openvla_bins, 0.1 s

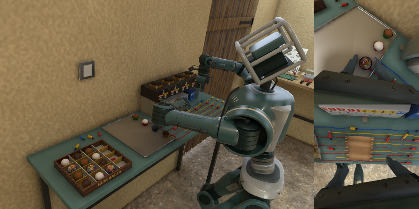R 254 -66 1416, -9 89 45, 45 -37 81, 110. L -9 109 1305, -72 53 46, 24 -43 87, 50. Base. Camera 731, 10 -89 -45

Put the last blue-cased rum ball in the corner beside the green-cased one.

128 128 128 128 128 128 255 127 129 128 128 128 128 116 128 128 128
